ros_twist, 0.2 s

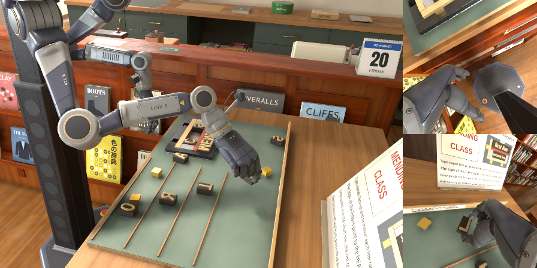R 639 -192 80, 18 20 -96, 81 -59 3, 22, tips 15 20 124, 15 73 125, 7 43 64, -9 40 58, -21 40 52. L 164 126 -10, -52 -22 -82, -84 -3 54, 96, tips 15 12 123, 21 -106 124, 4 -106 125, -13 -107 122, -28 -104 102. Base. Camera 707 -953 645, -22 83 -51, 96 27 3

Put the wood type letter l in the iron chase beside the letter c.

right_twist: {linear: {x: -0.211, y: 0.191, z: 0.016}, angular: {x: 0.00, y: -0.01, z: 0.60}}
right_gripper: {position: 0.008}
right_thumb: {thumb_x: 0.000, thumb_y: 0.000, thumb_z: 0.000}
right_index: {index_x: 0.000, index_y: 0.000, index_z: 0.000}
right_middle: {middle_x: 0.000, middle_y: 0.000, middle_z: 0.000}
right_ring: {ring_x: -0.005, ring_y: 0.003, ring_z: -0.003}
right_little: {little_x: 0.000, little_y: 0.000, little_z: 0.000}
left_twist: {linear: {x: -0.002, y: -0.001, z: 0.000}, angular: {x: 0.00, y: 0.00, z: 0.00}}
left_gripper: {position: 0.096}
left_thumb: {thumb_x: 0.000, thumb_y: 0.000, thumb_z: 0.000}
left_index: {index_x: 0.000, index_y: 0.000, index_z: 0.000}
left_middle: {middle_x: 0.000, middle_y: 0.000, middle_z: 0.000}
left_ring: {ring_x: 0.000, ring_y: 0.000, ring_z: 0.000}
left_little: {little_x: 0.000, little_y: 0.000, little_z: 0.000}
cmd_vel: {linear: {x: 0.000, y: 0.000}, angular: {z: 0.00}}
